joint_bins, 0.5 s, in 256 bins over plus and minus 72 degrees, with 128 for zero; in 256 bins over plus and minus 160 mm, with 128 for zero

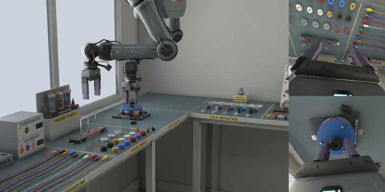R joints 9 41 -53 92 -52 -50 9, 285 -239 89, 0 -1 -100, -100 -6 0, 49. L joints -34 -8 16 130 29 -95 -46, 200 350 247, 0 0 -100, 0 100 0, 94. Torso joints 708. Base. Camera -930 2206 662, 41 -89 -19, -91 -42 -1

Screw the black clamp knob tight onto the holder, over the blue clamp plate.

150 134 96 129 133 139 35 132 128 128 128 128 128 128 128 255 128 128 128 128
